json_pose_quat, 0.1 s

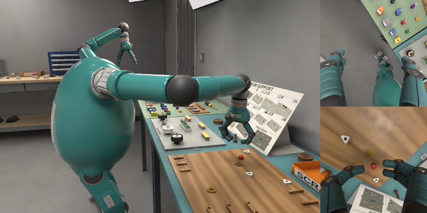R 462 -418 88, -1 2 -100, -46 89 2, 36, tips 0 -27 130, 12 26 130, -12 26 130. L 249 542 348, 5 2 -100, 65 -76 2, 126, tips 0 75 145, 12 -74 147, -12 -74 147. Base. Camera -123 -1192 469, 32 92 -24, 94 -34 -2
{"right": {"position": [0.462, -0.418, 0.088], "rotation": [0.001, 0.235, -0.972, -0.008], "gripper": 0.036, "thumb": [0.000, -0.027, 0.130], "index": [0.012, 0.026, 0.130], "middle": [-0.012, 0.026, 0.130]}, "left": {"position": [0.249, 0.542, 0.348], "rotation": [0.001, 0.938, 0.344, 0.027], "gripper": 0.126, "thumb": [0.000, 0.075, 0.145], "index": [0.012, -0.074, 0.147], "middle": [-0.012, -0.074, 0.147]}, "base": [0.000, 0.000, 0.000]}

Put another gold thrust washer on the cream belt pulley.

{"right": {"position": [0.464, -0.438, 0.051], "rotation": [-0.001, 0.236, -0.972, -0.009], "gripper": 0.037, "index": [0.012, 0.026, 0.131], "middle": [-0.012, 0.026, 0.131]}}
